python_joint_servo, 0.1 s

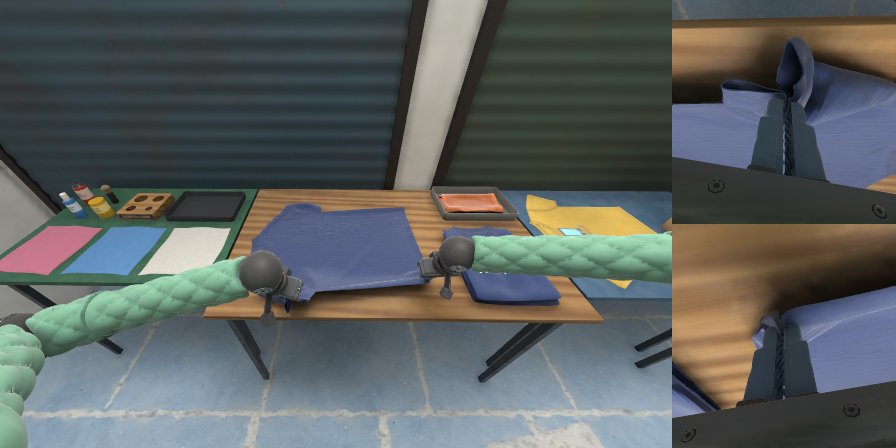R joints 85 65 -114 128 48 -61 73, 616 -300 865, 35 2 -94, -6 100 0, 4. L joints 42 50 -66 140 40 -92 62, 521 134 915, 35 -10 -93, 28 96 0, 4. Torso joints 747. Base. Head 0 41. Camera 144 -1 1513, 75 0 -66, 0 -100 0
right.servo_j([1.477, 1.130, -1.995, 2.233, 0.836, -1.068, 1.273])
right.gripper.move(0.004)
left.servo_j([0.727, 0.874, -1.153, 2.449, 0.696, -1.608, 1.078])
left.gripper.move(0.004)
torso.move(0.747)
base.move(0.000, 0.000, 0.000)
head.move(0.002, 0.719)

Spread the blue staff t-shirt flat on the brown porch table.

right.servo_j([1.512, 1.108, -1.985, 2.199, 0.970, -1.094, 1.197])
right.gripper.move(0.000)
left.servo_j([0.783, 0.835, -1.122, 2.413, 0.835, -1.683, 1.059])
left.gripper.move(0.005)
head.move(0.002, 0.718)
